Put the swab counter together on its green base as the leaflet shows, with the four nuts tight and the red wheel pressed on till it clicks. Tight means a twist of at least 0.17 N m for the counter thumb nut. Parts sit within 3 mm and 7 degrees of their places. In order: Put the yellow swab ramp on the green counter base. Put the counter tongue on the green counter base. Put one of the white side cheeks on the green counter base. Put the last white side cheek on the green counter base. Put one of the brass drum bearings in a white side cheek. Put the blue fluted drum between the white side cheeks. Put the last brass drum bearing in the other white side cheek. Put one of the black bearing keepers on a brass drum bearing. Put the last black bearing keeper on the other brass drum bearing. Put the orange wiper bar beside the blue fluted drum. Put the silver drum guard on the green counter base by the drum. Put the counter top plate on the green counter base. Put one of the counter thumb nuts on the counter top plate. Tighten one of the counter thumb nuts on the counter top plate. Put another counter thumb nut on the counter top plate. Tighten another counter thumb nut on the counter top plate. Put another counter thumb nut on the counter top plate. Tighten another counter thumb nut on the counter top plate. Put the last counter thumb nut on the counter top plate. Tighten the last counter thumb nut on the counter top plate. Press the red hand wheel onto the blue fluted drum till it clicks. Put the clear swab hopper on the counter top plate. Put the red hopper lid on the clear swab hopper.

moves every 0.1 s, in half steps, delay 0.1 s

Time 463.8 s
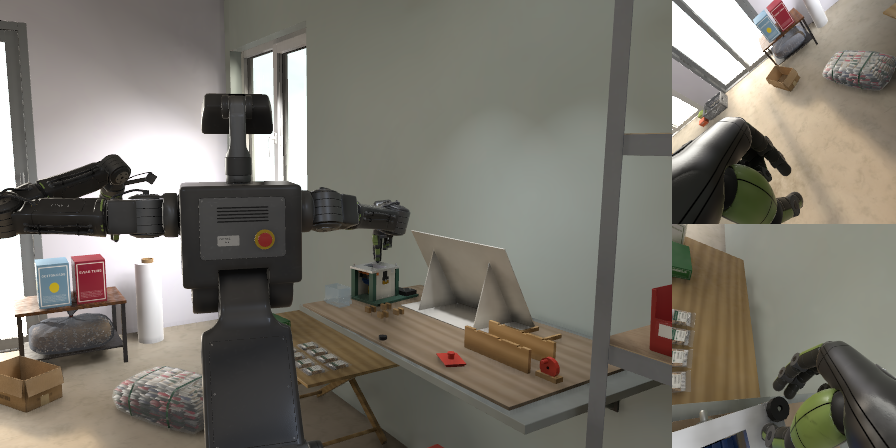C508 R542607774500600500507500600033t516522625i524571626m507570626r490540566l478539559e545558675 L342568651499600500557501418009t515471624i515436625m507456574r490460566l478461560e309542574

R484498522
R482498527
R489496526t499502499
R499496525
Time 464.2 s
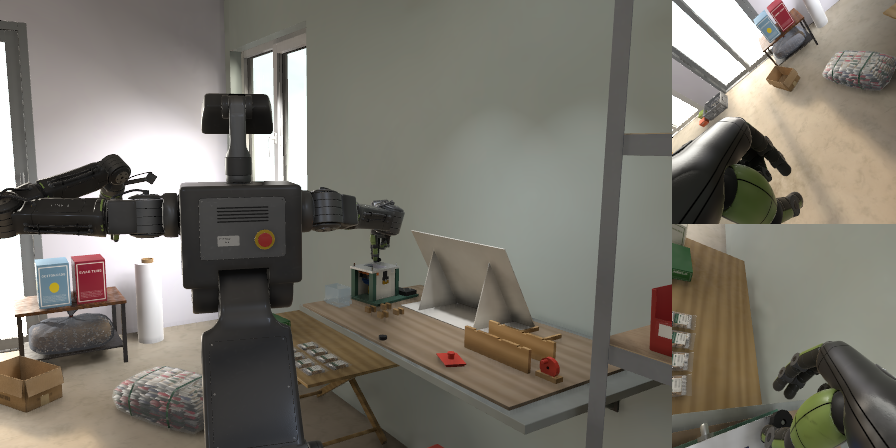C508 R539607778500600500507500600036t516520625i524571626m507570626r490540566l478539559e539558679 L342568651499600500557501418009t515471624i515436625m507456574r490460566l478461560e309542574

R508498524t498506499
R519498518t497507499
R528498510t496506499
R535498498
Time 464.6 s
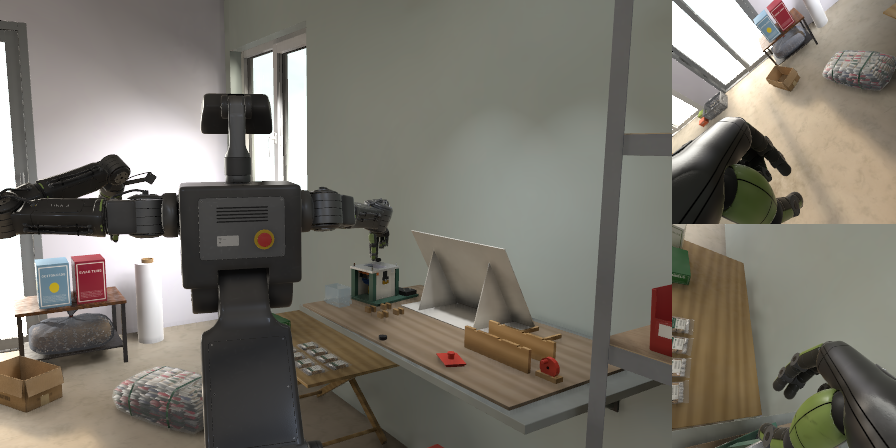C508 R539607783499600500507500600034t519521625i524571626m507570626r490540566l478539559e531557685 L342568651499600500557501418009t515471624i515436625m507456574r490460566l478461560e309542574

R535498485t492503499
R528500476t494498500
R515500469t495494501
R501500468t497492501
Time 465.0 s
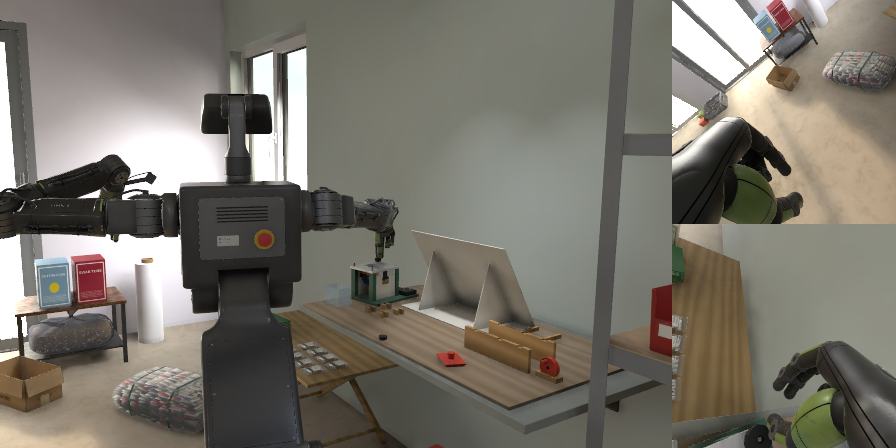C508 R545607782500600500507500600024t514532623i524571626m507570626r490540566l478539559e532556684 L342568651499600500557501418009t515471624i515436625m507456574r490460566l478461560e309542574

R489498473t500492501
R480498480t502493501
R477498487t503495501
R475496498t504498501
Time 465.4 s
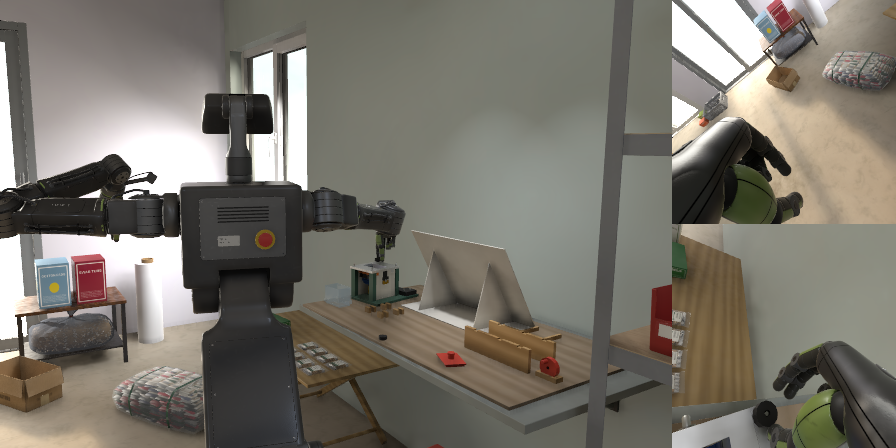C508 R544607777500600500507500600033t510522624i524571626m507570626r490540566l478539559e541558677 L342568651499600500556501417009t515471624i515436625m507456574r490460566l478461560e309542574

R476496506t504500500
R480496514t504502500
R491498520t503504500
R498496525t502505500
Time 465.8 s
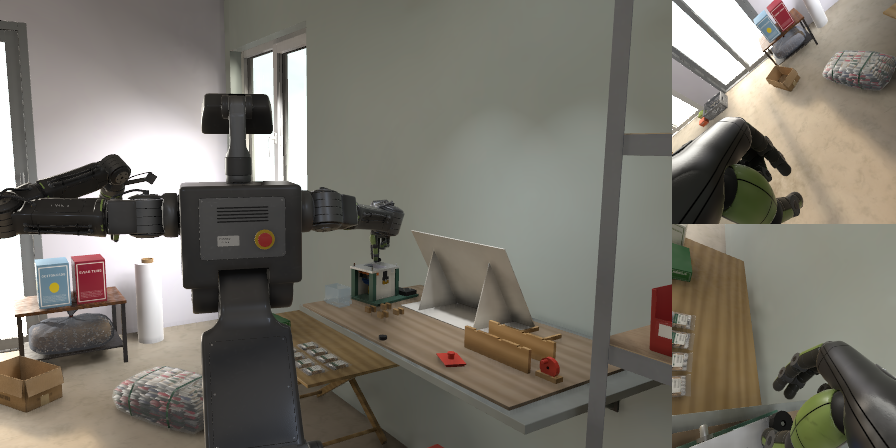C508 R539607778500600500507500600037t515518625i524571626m507570626r490540566l478539559e539559679 L342568651499600500557501418009t515471624i515436625m507456574r490460566l478461560e309542574

R506498524t500507499
R519498519t499508499
R528500510t497507499
R533498497t494505499
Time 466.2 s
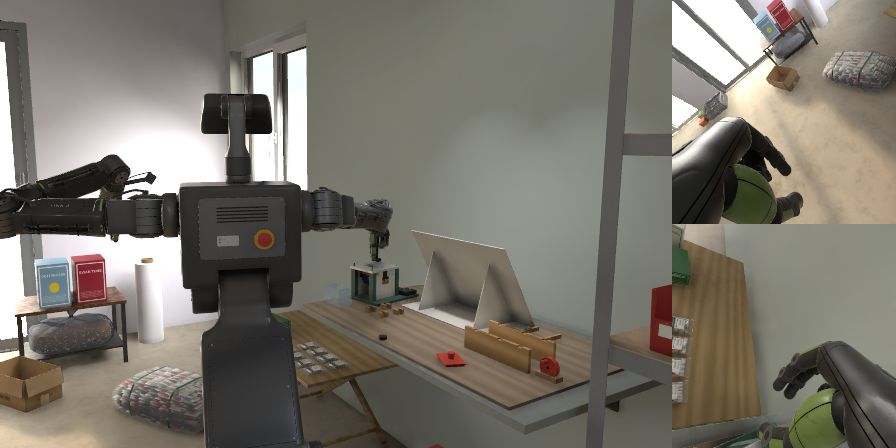C508 R540607784500600500507500600033t520522625i524571626m507570626r490540566l478539559e530557685 L342568651499600500557501418009t515471624i515436625m507456574r490460566l478461560e309542574

R533498484t493502499
R526500475t494498500
R513500471t495494501
R501500468t497491502e550506467
